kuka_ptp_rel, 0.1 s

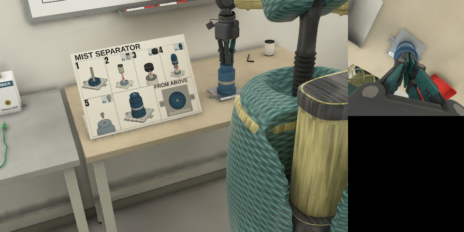R joints 117 43 80 108 111 93 -137, 676 -136 151, 1 0 -100, 35 -94 0, 3. Torso joints 421. Base. Camera -585 515 700, 83 -27 -49, -35 -94 -6

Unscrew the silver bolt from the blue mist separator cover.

PTP_REL {A1 0.09, A2 -0.20, A3 -0.14, A4 -0.10, A5 -0.04, A6 0.31, A7 -0.12}
GRIP(0.0)
